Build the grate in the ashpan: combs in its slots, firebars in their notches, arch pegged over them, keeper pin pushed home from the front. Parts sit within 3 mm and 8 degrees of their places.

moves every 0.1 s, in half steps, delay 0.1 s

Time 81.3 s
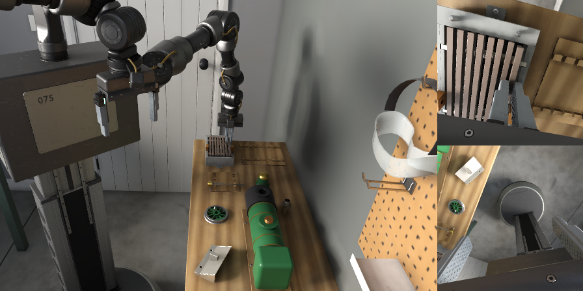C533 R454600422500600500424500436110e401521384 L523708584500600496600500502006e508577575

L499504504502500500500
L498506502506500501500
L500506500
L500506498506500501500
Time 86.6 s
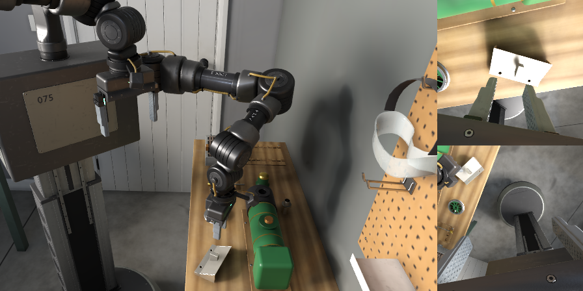C533 R454600421500600500424500436110e401521384 L508695427500600501458501409036e542600467

L497536497
L500514502498500500500
hold
hold
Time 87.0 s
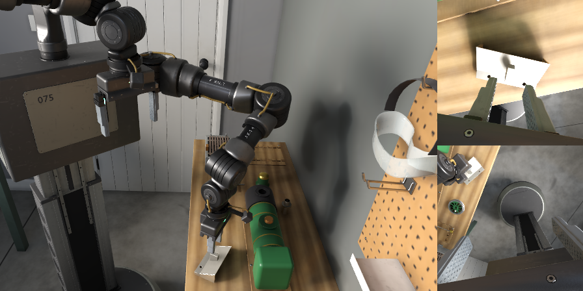C533 R454600422500600500424500436110e401521383 L507702425500600500456500410036e542604466

hold
hold
L500502500
L500518500
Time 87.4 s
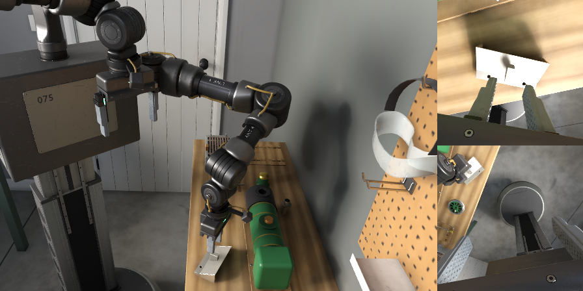C533 R454600421500600500424500436110e401521383 L507702425500600500456500410036e542604466

L500536500
L502548502
L502550502e495528495
L502546502
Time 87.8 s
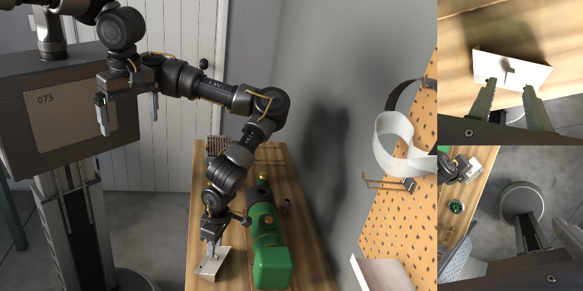C533 R454600422500600500424500436110e401521383 L507709425500600500456500410036e541609466

L502540500
L502524502
L500510500
hold
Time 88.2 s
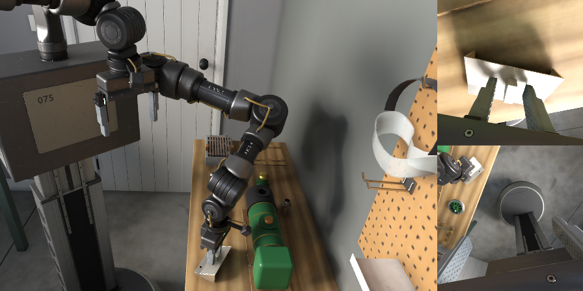C533 R454600422500600500424500436110e401521384 L508715425500600500456500410036e540613465

L500500500500500498464
hold
hold
hold
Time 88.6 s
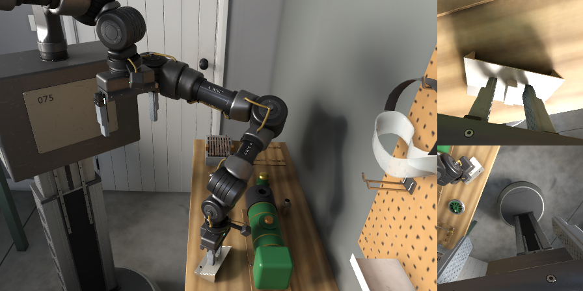C533 R454600422500600500424500436110e401521384 L508715425501600500456500410027e540613465

hold
hold
L498494500
L498470500
